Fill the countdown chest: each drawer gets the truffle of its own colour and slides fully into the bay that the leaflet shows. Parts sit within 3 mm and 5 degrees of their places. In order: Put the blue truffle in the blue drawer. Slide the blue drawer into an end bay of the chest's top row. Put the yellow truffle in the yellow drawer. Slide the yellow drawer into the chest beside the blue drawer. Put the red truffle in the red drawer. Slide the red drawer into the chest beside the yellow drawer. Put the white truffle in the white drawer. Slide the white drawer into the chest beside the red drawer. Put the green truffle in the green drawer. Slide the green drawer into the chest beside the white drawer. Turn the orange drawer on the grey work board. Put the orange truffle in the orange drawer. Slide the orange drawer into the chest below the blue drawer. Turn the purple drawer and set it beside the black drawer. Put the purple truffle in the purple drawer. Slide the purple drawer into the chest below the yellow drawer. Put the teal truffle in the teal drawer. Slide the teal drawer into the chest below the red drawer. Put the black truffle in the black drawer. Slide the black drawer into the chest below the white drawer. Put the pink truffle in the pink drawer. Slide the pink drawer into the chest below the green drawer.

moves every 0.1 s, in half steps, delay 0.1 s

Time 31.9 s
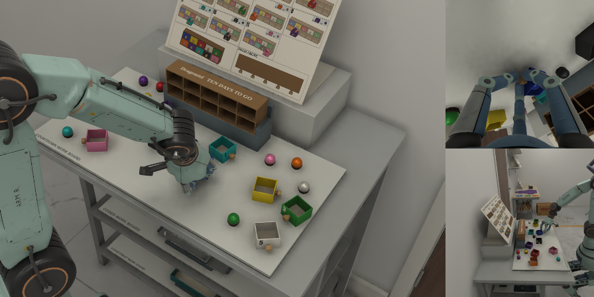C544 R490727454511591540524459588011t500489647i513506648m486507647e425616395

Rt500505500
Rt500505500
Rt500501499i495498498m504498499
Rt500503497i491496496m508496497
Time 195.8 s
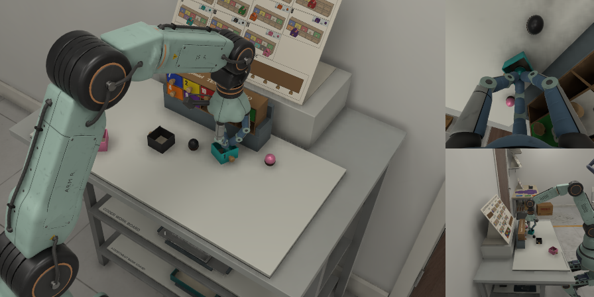C544 R509719478500600500547500588004t500490647i509505647m492505646e452627419

R500510500
R502520500
R502516500
R500506500
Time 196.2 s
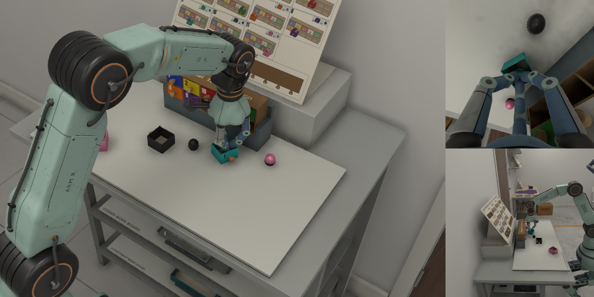C544 R509721478500600500547500588003t500490647i509505647m492504646e452627419

R496504500
R494504498
R492504498m499501501
R492504498
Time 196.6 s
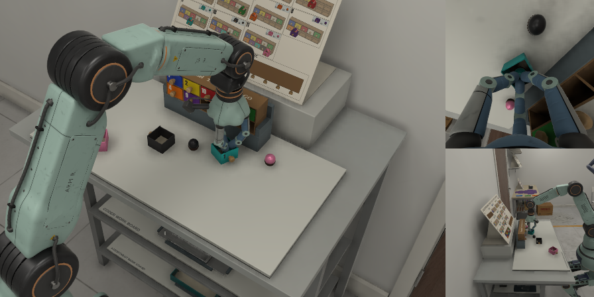C544 R509721477500600500547500588003t500490647i509505647m492505646e452627419

R494504498
R498502498m498501502
R498490500
R500480500
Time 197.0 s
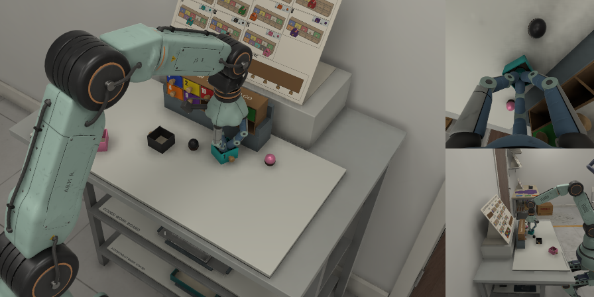C544 R508721477500600500547500588004t500490647i509505647m492506647e452627419

R500484500m500499500
Rm501499499
R500498500
hold
R500498500
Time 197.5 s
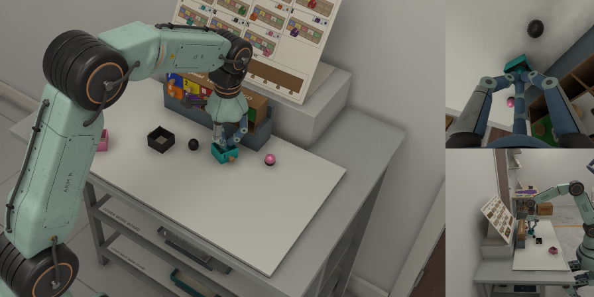C544 R508719477500600500547500588004t500490647i509505647m491505647e451626418

R502494502
R502490502
R502500502
R502512502
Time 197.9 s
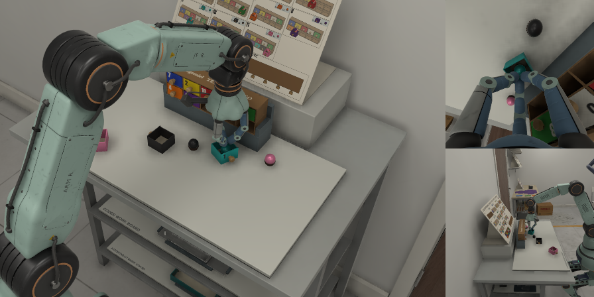C544 R508717477500600500547500588004t500490647i509505647m491505647e451626418

R502512502
hold
hold
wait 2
R500512498
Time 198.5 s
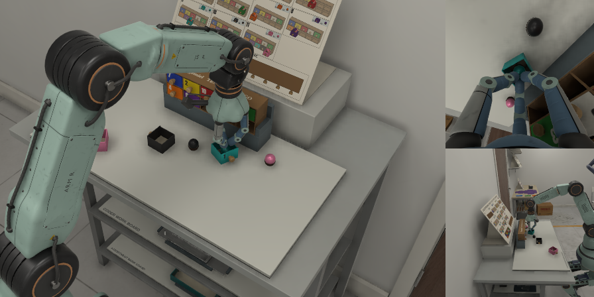C544 R508719478500600500547500588004t500490647i509505647m491505647e452627419

R498522498
R498518500
hold
R498504498
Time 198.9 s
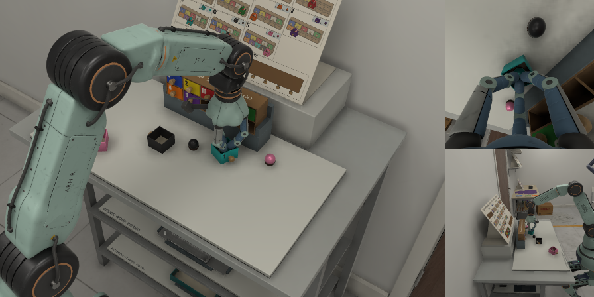C544 R508722478500600500547500588004t500490647i509505647m491505647e452627419

R496504496
hold
R498502498
R500490500
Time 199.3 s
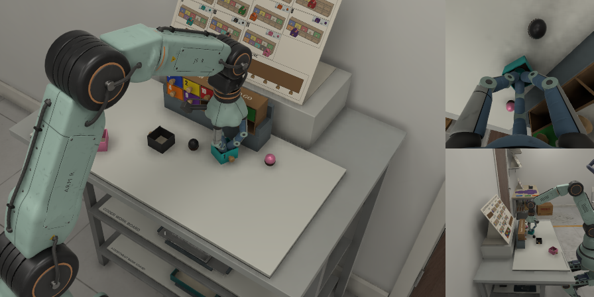C544 R508722477500600500547500588004t500490647i509505647m491505647e452627419

R500480500
R500482500
hold
hold
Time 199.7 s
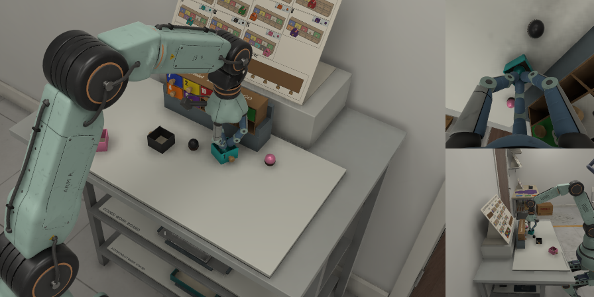C544 R508719477500600500547500588004t500490647i509505647m491505647e451626418

hold
R500494500t500488500i510505500m490506500
R500488498500498500500t500485500i513507500m488507500
R502490494504488502500t500488500
